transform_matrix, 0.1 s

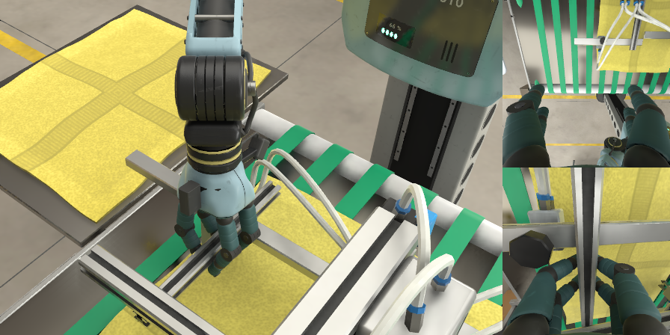R 619 -8 94, 14 14 -98, -1 99 14, 0, tips 18 -7 131, 19 6 132, -19 9 133, -19 -9 132. L 434 372 367, 0 0 -100, 0 -100 0, 112, tips 19 66 131, 19 -66 131, -19 -66 131, -19 66 131. Camera 972 288 699, -58 -41 -70, -60 80 3
right matrix: -0.990 -0.005 0.144 0.619 0.016 0.990 0.144 -0.008 -0.143 0.144 -0.979 0.094; gripper: 0.000; thumb: 0.018 -0.007 0.131; index: 0.019 0.006 0.132; middle: -0.019 0.009 0.133; ring: -0.019 -0.009 0.132
left matrix: 1.000 0.001 0.000 0.434 0.001 -1.000 -0.003 0.372 0.000 0.003 -1.000 0.367; gripper: 0.112; thumb: 0.019 0.066 0.131; index: 0.019 -0.066 0.131; middle: -0.019 -0.066 0.131; ring: -0.019 0.066 0.131

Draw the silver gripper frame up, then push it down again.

right matrix: -0.988 -0.003 0.153 0.619 0.020 0.989 0.147 -0.011 -0.151 0.148 -0.977 0.115; thumb: 0.018 0.006 0.124; index: 0.019 -0.016 0.118; middle: -0.019 -0.016 0.118; ring: -0.019 0.015 0.118
left matrix: 1.000 0.000 0.001 0.433 0.000 -1.000 -0.002 0.371 0.001 0.002 -1.000 0.368
